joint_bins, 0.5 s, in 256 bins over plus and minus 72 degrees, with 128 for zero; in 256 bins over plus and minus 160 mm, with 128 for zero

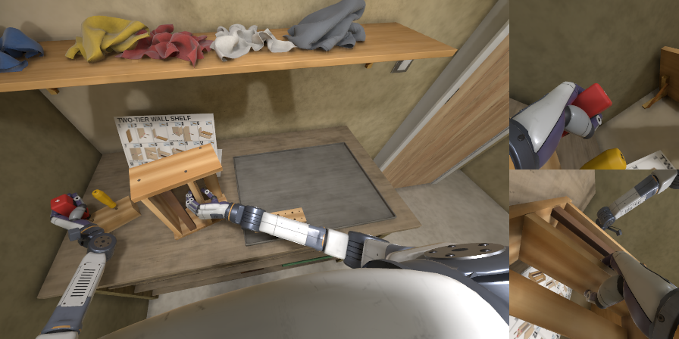R joints 16 21 -60 95 1 5 -66, 495 99 166, 93 37 0, -37 93 0, 25, tips 15 26 124, 21 67 126, 4 66 126, -12 68 122, -28 69 109. L joints 0 31 -8 76 89 46 35, 579 516 184, 99 1 13, 3 -99 -11, 0, tips 20 -38 119, 21 -54 120, 6 -43 118, -11 -42 111, -28 -61 110. Torso joints 872. Base. Head -14 52. Camera 123 -18 737, 60 -15 -79, -24 -97 0

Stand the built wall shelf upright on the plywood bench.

128 128 128 128 128 128 128 28 128 132 128 128 120 128 128 126 127 128 121 128 128 121 128 128 128 128 128 128 128 128 179 125 160 132 129 95 132 130 97 134 124 98 137 129 102 127 128 128 128 128 128 128
